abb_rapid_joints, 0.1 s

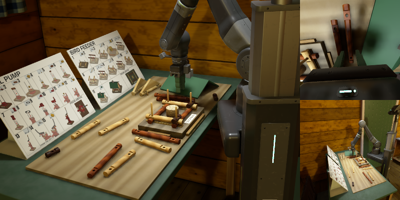R joints -50 45 103 0 32 -17, 378 275 70, 0 0 -100, 92 -40 0, 34. Torso joints 443. Base. Camera -1163 256 669, 92 10 -39, 8 -100 -6
MoveAbsJ [-49.6,44.5,103.3,0.2,32.2,-17.0], vmax, fine, tool0;
g_MoveTo 34.0;
Set_torso [443.4];
Set_base [0.0,0.0,0.0];

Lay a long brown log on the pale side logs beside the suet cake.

MoveAbsJ [-49.7,46.1,103.3,0.2,30.6,-16.9], vmax, fine, tool0;
Set_base [-0.1,0.0,0.0];
